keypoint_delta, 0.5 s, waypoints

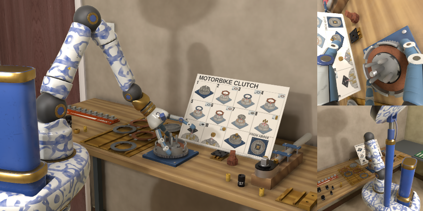R 71 625 1662, 69 72 -9, -71 69 9, 142, tips 0 -78 148, 71 38 146, -71 38 147. Base. Camera 693, 0 28 96, 100 0 0

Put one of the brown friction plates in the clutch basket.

R500504500497503500503497500t500491496i505506498m495505497 B500500500
